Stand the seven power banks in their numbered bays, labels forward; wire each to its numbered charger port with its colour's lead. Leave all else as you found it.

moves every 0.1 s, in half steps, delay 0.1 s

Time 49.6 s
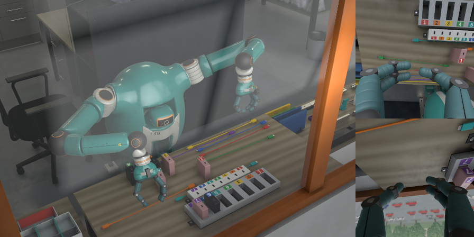C534 R464782528520589460591499542046t500468645i512531647m488531647e376734564 L570752629508599487415500448014t500516630i512485631m488485631e588707706

R393504477492508498500
R395502478492506498500
R405502480494506499500
R422502482495506497500
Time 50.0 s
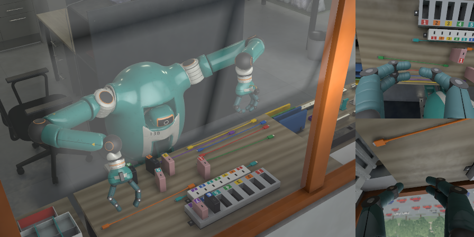C534 R443783523519587454593500538046t500468645i512531647m488531647e362728574 L570752629508599487415500448014t500516630i512485631m488485631e588707706

R444502486496504498500
R464500491498502499500
R480500495
R492500498
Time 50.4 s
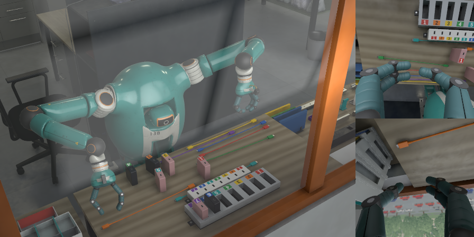C534 R430783520519585451594500535046t500468645i512531647m488531647e354720583 L570752629508599487415500447014t500516630i512485631m488485631e588707706

hold
hold
hold
B499502500
B497506500
